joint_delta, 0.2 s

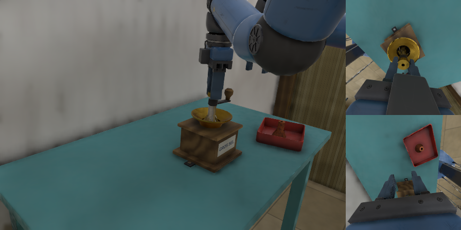R joints 2 22 91 0 -113 -106, 558 -229 228, 0 0 -100, -97 -24 0, 44. L joints -27 22 85 0 -106 89, 510 -5 187, 0 0 -100, 88 -47 0, 30. Torso joints 816. Base. Camera -11 501 391, 76 -54 -36, -57 -82 5

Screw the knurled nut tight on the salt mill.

R499501499500500501500 L502501498500500218497 B500500500
